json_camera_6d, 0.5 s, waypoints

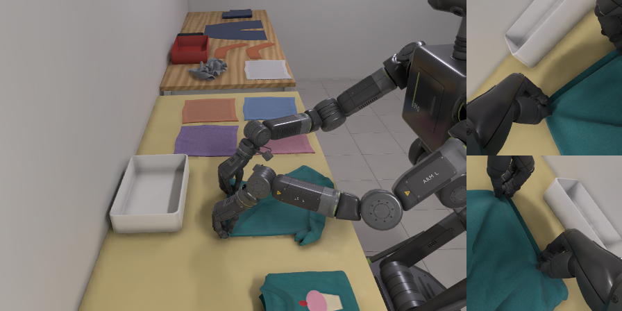R -4 125 1314, 3 84 53, -90 26 -36, 0, tips 16 40 125, 22 50 126, 4 50 126, -13 47 122, -28 49 109. L -19 222 1165, 3 85 53, 99 6 -14, 0, tips 15 -38 125, 22 -53 126, 2 -51 126, -13 -47 122, -27 -49 109. Base. Camera 823, -3 -85 -53
{"right": {"position": [-0.004, 0.125, 1.314], "rotation": [0.445, 0.469, -0.763, -0.895, 0.258, -0.364], "gripper": 0.000, "thumb": [0.016, 0.040, 0.125], "index": [0.022, 0.050, 0.126], "middle": [0.004, 0.050, 0.126], "ring": [-0.013, 0.047, 0.122], "little": [-0.028, 0.049, 0.109]}, "left": {"position": [-0.019, 0.222, 1.165], "rotation": [0.152, -0.528, 0.836, 0.988, 0.058, -0.143], "gripper": 0.000, "thumb": [0.015, -0.038, 0.125], "index": [0.022, -0.053, 0.126], "middle": [0.002, -0.051, 0.126], "ring": [-0.013, -0.047, 0.122], "little": [-0.027, -0.049, 0.109]}, "base": [0.000, 0.000, 0.000]}

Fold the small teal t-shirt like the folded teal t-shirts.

{"right": {"position": [-0.002, 0.090, 1.291], "rotation": [0.445, 0.539, -0.715, -0.896, 0.264, -0.358], "gripper": 0.000, "thumb": [0.020, 0.081, 0.102], "index": [0.018, 0.027, 0.114], "middle": [0.006, 0.037, 0.118], "ring": [-0.013, 0.047, 0.122], "little": [-0.028, 0.049, 0.109]}, "left": {"position": [-0.018, 0.227, 1.167], "rotation": [0.151, -0.527, 0.837, 0.988, 0.053, -0.145], "gripper": 0.000, "thumb": [0.021, -0.079, 0.103], "index": [0.018, -0.028, 0.114], "middle": [0.005, -0.039, 0.120], "ring": [-0.013, -0.047, 0.122], "little": [-0.027, -0.050, 0.109]}, "base": [0.000, 0.000, 0.000]}
